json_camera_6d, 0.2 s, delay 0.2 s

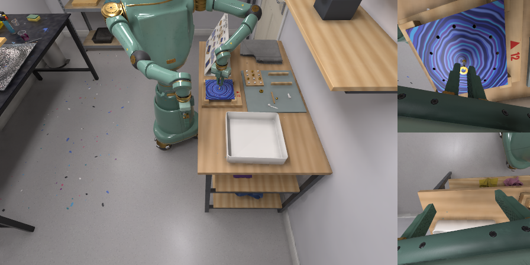R -65 -83 1022, 2 58 81, -17 -80 57, 110. L 133 -311 1315, 1 57 82, 88 39 -28, 14. Base. Camera 1797, -2 -58 -82
{"right": {"position": [-0.065, -0.083, 1.022], "rotation": [-0.985, 0.149, -0.087, -0.172, -0.801, 0.573], "gripper": 0.110}, "left": {"position": [0.133, -0.311, 1.315], "rotation": [0.478, -0.726, 0.494, 0.878, 0.387, -0.282], "gripper": 0.014}, "base": [0.000, 0.000, 0.000]}

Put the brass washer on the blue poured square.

{"right": {"position": [-0.065, -0.083, 1.022], "rotation": [-0.985, 0.149, -0.087, -0.172, -0.801, 0.573], "gripper": 0.110}, "left": {"position": [0.135, -0.310, 1.317], "rotation": [0.478, -0.726, 0.494, 0.878, 0.387, -0.282], "gripper": 0.010}, "base": [0.000, 0.000, 0.000]}
